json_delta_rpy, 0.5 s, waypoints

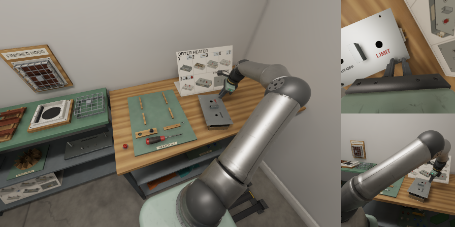R 520 -424 76, 22 14 -97, 81 -57 10, 20. Camera 6 122 641, 63 -24 -74, -35 -94 0

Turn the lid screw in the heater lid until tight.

{"arm": {"position": {"x": 3.9, "y": -0.2, "z": 2.8}, "rotation": {"roll": -7.7, "pitch": 10.2, "yaw": 40.0}}}
